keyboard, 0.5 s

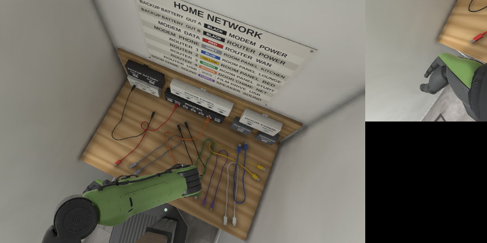R -421 1085 14, -78 18 -60, -37 63 68, 11, tips 15 28 124, 15 66 126, 7 43 74, -10 40 66. Base. Camera 2063, -1 95 31, 100 1 0

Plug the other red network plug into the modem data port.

B 0 0 -6.2
